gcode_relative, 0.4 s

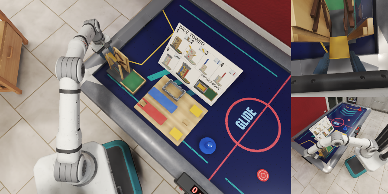R 639 -281 869, -25 -15 -96, -49 87 -1, 48. Base. Camera -57 -289 2103, 29 -10 -95, -31 -95 0

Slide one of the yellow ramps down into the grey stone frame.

G91 G1 X-11.6 Y-6.7 Z-11.8 A0.0 B0.0 C0.0 S44.0
